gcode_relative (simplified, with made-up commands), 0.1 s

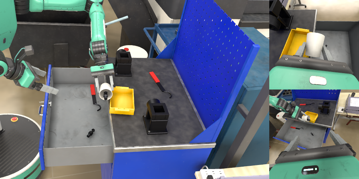R 597 -116 1148, 36 70 -62, 90 -44 1, 110. L 654 205 933, 53 -45 -72, -78 -59 -21, 58. Camera 1199 -717 1809, -31 72 -62, 87 48 13

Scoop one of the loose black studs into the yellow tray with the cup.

T2 G91 G1 X7.2 Y13.5 Z2.5 A0.2 B0.1 C4.1 S47.7
